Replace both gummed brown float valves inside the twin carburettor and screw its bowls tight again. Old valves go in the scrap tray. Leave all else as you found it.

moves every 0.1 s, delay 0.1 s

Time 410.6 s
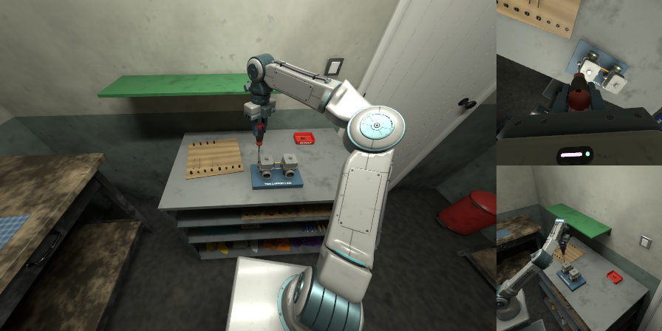C547 R512603386503600497582500557031e568558323

R502503497
R502502497
hold
R500501500
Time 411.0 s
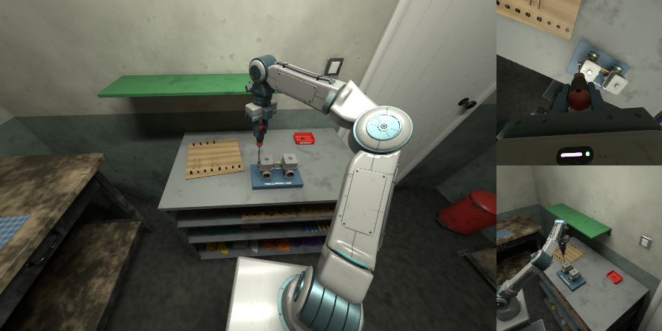C547 R513603385501600499583500556031e571557321

hold
R500501500500504500500
R500501500500522500500
R500501500500543500500
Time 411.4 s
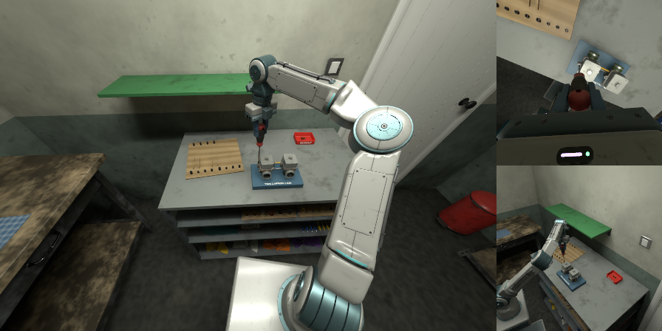C547 R513603385501600498589500545031e570556320

R500501500500553500500e493487491
R500501500500555500500
R500501500500555500500
R500501500500555500500
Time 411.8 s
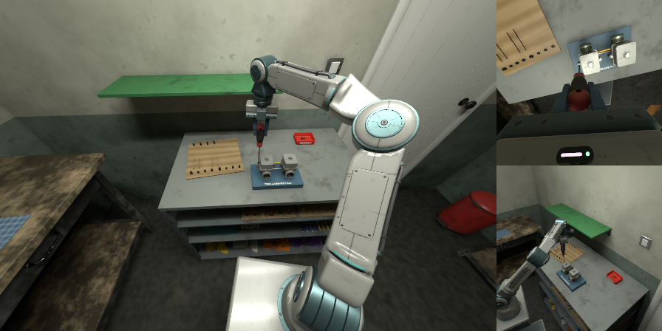C547 R513603385500600498595500468031e566550316

R500501500500555500500
R500501500500555500500e490489490
R500501500500555500500
R500501500500555500500
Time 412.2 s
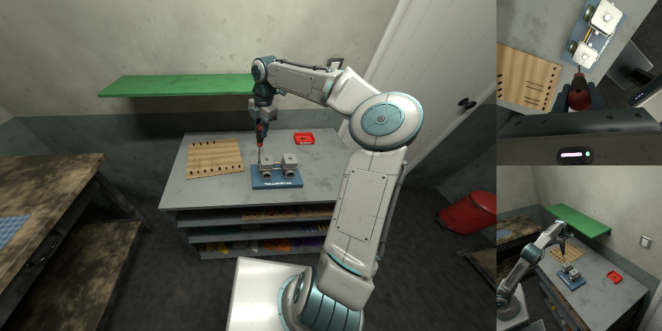C547 R513603385499600499542500409031e562545311

R500501500500555500500
R500501500500555500500
R499501500500555500500e489492491
R500501500500555500500
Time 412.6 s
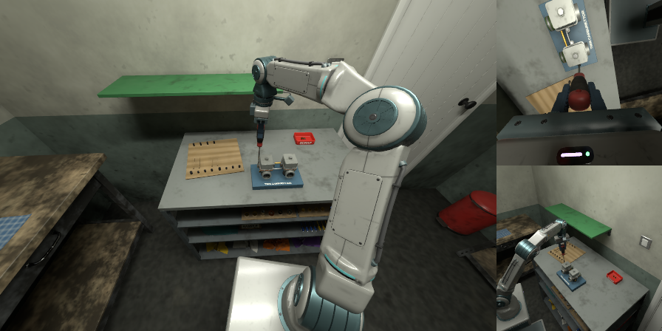C547 R513603385498600500472499404031e557541308

R500501500500555500500
R499501500500555500500
R498501500500555499500
R500501500500552500500
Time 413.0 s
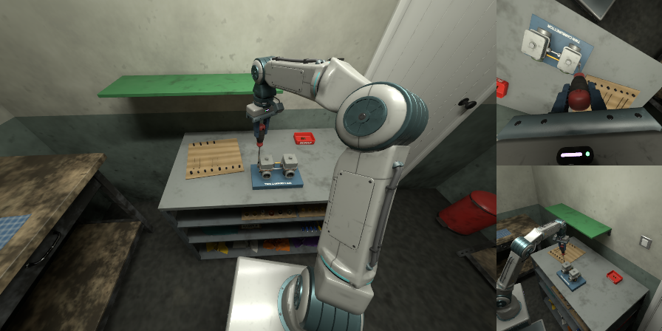C547 R513603384499600501411500454031e552539305

R500501501500533500500
R500501501500513500500
hold
hold
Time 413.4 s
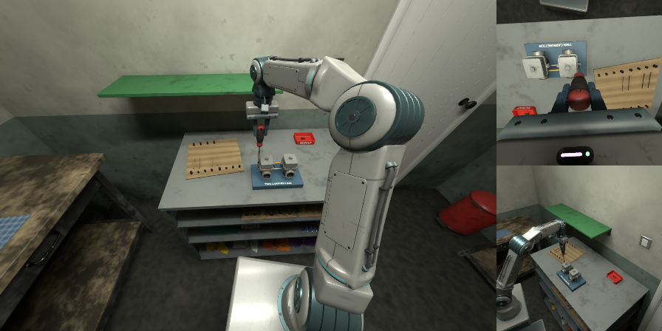C547 R513603384500600500400500492031e548537303

R500501499501495500500
R500499499501491500500e505501500
R500496500500492500500
R500493501
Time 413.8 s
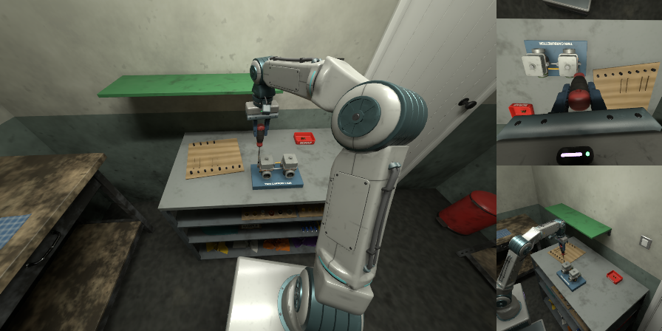C547 R513603384500600501401500484031e550538303

R500492500
R500492500
R500483500
R502474500500497500500
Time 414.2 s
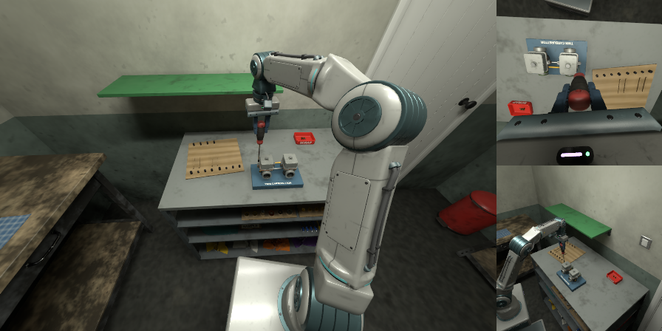C547 R513599384500600501401500483031e549538303

R510471500500484500500
R520476501500469500500
R530486503500455500500
R534497503500448500500
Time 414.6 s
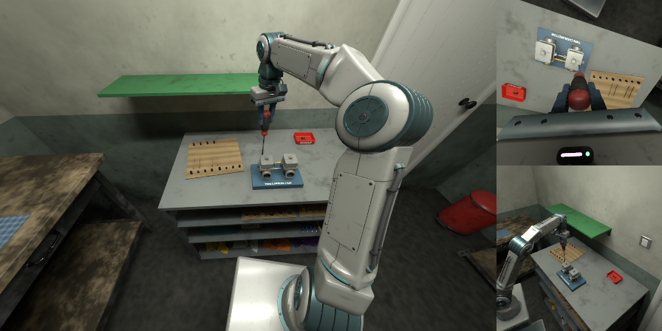C547 R521588385499600501417500445031e553537302

R532509502500451500500
R526519501500460500500e523504499
R515527501500477500500
R505529500500492500500
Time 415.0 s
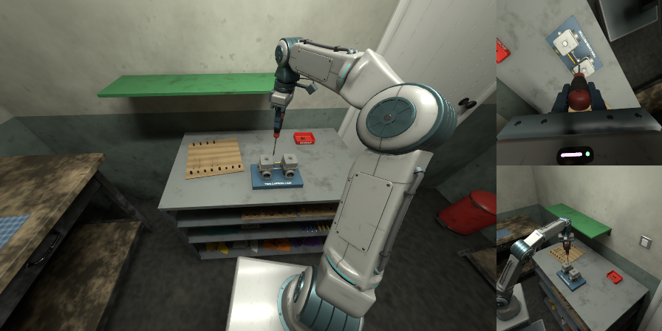C547 R531594385499600500458500409031e560538302

R500519500
hold
hold
hold
